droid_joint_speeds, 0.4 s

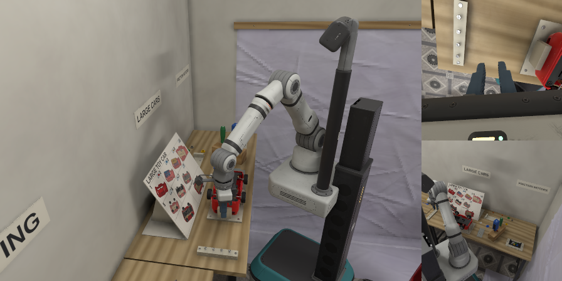R joints -82 35 93 0 52 36, 137 578 137, 1 0 -100, 72 -69 0, 20. Torso joints 482. Camera -390 1251 867, 58 -68 -45, -76 -64 -2

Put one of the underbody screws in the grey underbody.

[-0.14, 0.25, -0.41, 0.00, 0.15, 0.74, 0.82, 0.000]
